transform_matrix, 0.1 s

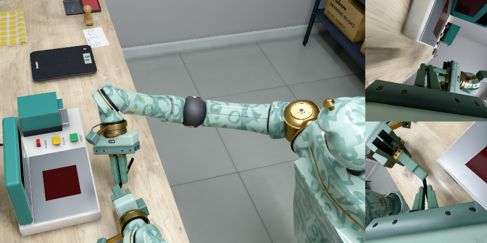R 635 -240 961, 1 56 -83, 85 -44 -29, 8. L 652 -201 958, 10 -94 -32, 20 -30 93, 7. Camera 746 468 1895, -25 -66 -71, -95 30 6
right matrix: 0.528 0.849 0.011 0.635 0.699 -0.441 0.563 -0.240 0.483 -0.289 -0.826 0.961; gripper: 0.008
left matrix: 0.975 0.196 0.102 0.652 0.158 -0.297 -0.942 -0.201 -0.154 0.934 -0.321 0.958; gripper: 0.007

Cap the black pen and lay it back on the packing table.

right matrix: 0.527 0.850 0.018 0.633 0.690 -0.441 0.574 -0.241 0.496 -0.290 -0.819 0.960; gripper: 0.000
left matrix: 0.977 0.194 0.088 0.651 0.144 -0.299 -0.943 -0.201 -0.157 0.934 -0.320 0.959; gripper: 0.000
